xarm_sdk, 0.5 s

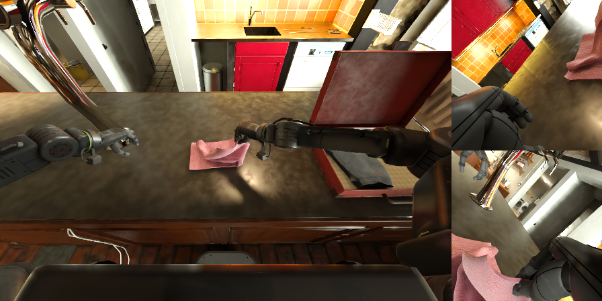R 508 -46 131, 25 27 -93, 63 68 37, 0, tips 14 32 106, 18 43 106, 4 42 106, -11 38 102, -23 40 92. L 468 342 133, 16 -7 -98, -90 41 -17, 32, tips 13 -17 105, 17 -62 105, 3 -62 105, -10 -62 102, -23 -64 92. Base. Head 0 52. Camera 128 1 556, 62 0 -79, 0 -100 0
right.set_servo_cartesian([508.3, -45.9, 131.4, 158.3, 0.0, 137.4])
right.set_gripper_position(0)
right.move_thumb(14.1, 32.0, 105.7)
right.move_index(18.4, 42.7, 105.7)
right.move_middle(3.7, 41.7, 105.6)
right.move_ring(-10.6, 37.8, 102.1)
right.move_little(-23.2, 39.6, 91.9)
left.set_servo_cartesian([467.8, 342.2, 133.3, -170.0, 0.3, -114.3])
left.set_gripper_position(342)
left.move_thumb(12.7, -16.8, 104.6)
left.move_index(17.5, -61.7, 105.2)
left.move_middle(3.4, -61.9, 105.0)
left.move_ring(-10.2, -61.7, 102.2)
left.move_little(-23.1, -63.9, 91.7)
base.move(0.0, 0.0, 0.0)
head.move(0.1, 51.9)

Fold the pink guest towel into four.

right.set_servo_cartesian([530.0, 6.6, 165.0, 167.2, 0.0, 140.0])
right.move_thumb(20.2, 78.1, 73.2)
right.move_index(14.2, 15.8, 89.6)
right.move_middle(4.8, 28.8, 97.6)
right.move_little(-22.7, 40.2, 91.8)
left.set_servo_cartesian([467.9, 342.9, 133.1, -170.0, 0.3, -114.3])
left.set_gripper_position(340)
left.move_thumb(12.7, -15.9, 104.8)
left.move_index(17.6, -61.9, 105.2)
left.move_middle(3.4, -62.4, 105.2)
left.move_little(-23.6, -63.7, 92.2)
base.move(0.1, 0.0, 0.0)
